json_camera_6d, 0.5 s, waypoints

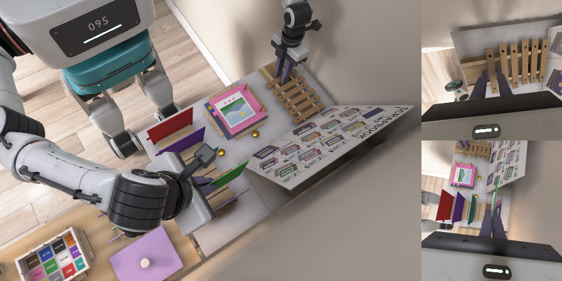R -3 97 559, 32 9 94, 52 81 -26, 5. L 265 -239 979, 5 47 88, 52 74 -42, 26. Base. Camera 859, 4 -33 -94
{"right": {"position": [-0.003, 0.097, 0.559], "rotation": [0.788, -0.578, -0.211, 0.524, 0.811, -0.261], "gripper": 0.005}, "left": {"position": [0.265, -0.239, 0.979], "rotation": [0.850, -0.486, 0.205, 0.525, 0.738, -0.424], "gripper": 0.026}, "base": [0.000, 0.000, 0.000]}

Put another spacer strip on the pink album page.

{"right": {"position": [-0.003, 0.097, 0.559], "rotation": [0.788, -0.578, -0.212, 0.525, 0.811, -0.260], "gripper": 0.000}, "left": {"position": [0.266, -0.237, 0.975], "rotation": [0.849, -0.487, 0.203, 0.526, 0.810, -0.260], "gripper": 0.026}, "base": [0.000, 0.000, 0.000]}
